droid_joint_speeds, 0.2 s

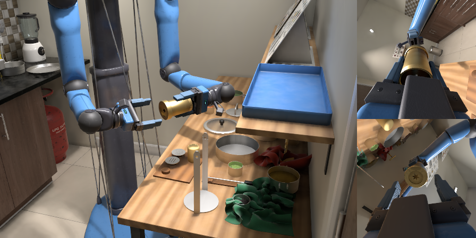R joints 9 -7 102 85 -99 123, 389 -41 273, 1 100 -9, -87 5 49, 89. L joints 12 -6 98 88 -103 -168, 392 61 273, 0 -100 -4, -17 4 -98, 60. Torso joints 765. Base. Camera 1388 -537 740, -78 47 -41, 53 85 -2

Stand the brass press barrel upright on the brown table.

[0.15, -0.09, 0.54, -0.67, -0.15, -1.57, 0.06, -0.31, 0.02, 0.21, -0.73, 0.35, 0.41, 0.48, 0.000, 0.000, 0.000, 0.00]
